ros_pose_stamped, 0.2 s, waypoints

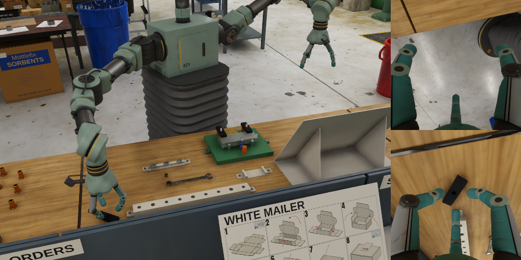R 510 -603 41, 0 1 -100, -53 85 1, 47, tips 0 -32 147, 27 16 147, -27 16 147. L 375 475 235, 0 0 -100, 0 -100 0, 142, tips 0 82 147, 71 -41 147, -71 -41 147. Base. Camera 1321 -791 788, -72 46 -52, 56 83 -3
right_pose: {position: {x: 0.5100, y: -0.6032, z: 0.0413}, orientation: {x: -0.274, y: 0.962, z: 0.004, w: 0.000}}
right_gripper: {position: 0.0469}
right_thumb: {thumb_x: 0.0000, thumb_y: -0.0321, thumb_z: 0.1467}
right_index: {index_x: 0.0271, index_y: 0.0156, index_z: 0.1466}
right_middle: {middle_x: -0.0269, middle_y: 0.0156, middle_z: 0.1468}
left_pose: {position: {x: 0.3754, y: 0.4753, z: 0.2348}, orientation: {x: 1.000, y: 0.000, z: -0.001, w: 0.000}}
left_gripper: {position: 0.1421}
left_thumb: {thumb_x: 0.0000, thumb_y: 0.0820, thumb_z: 0.1466}
left_index: {index_x: 0.0711, index_y: -0.0410, index_z: 0.1465}
left_middle: {middle_x: -0.0711, middle_y: -0.0410, middle_z: 0.1465}
base: {forward: 0.0000, left: 0.0000, turn_left: 0.000}

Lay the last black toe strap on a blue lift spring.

right_pose: {position: {x: 0.5095, y: -0.6030, z: 0.0381}, orientation: {x: -0.274, y: 0.962, z: 0.004, w: 0.000}}
right_gripper: {position: 0.0475}
right_thumb: {thumb_x: 0.0000, thumb_y: -0.0320, thumb_z: 0.1467}
right_index: {index_x: 0.0266, index_y: 0.0155, index_z: 0.1462}
right_middle: {middle_x: -0.0267, middle_y: 0.0159, middle_z: 0.1464}
left_pose: {position: {x: 0.3754, y: 0.4753, z: 0.2349}, orientation: {x: 1.000, y: 0.000, z: -0.001, w: 0.000}}
base: {forward: 0.0000, left: -0.0001, turn_left: 0.000}
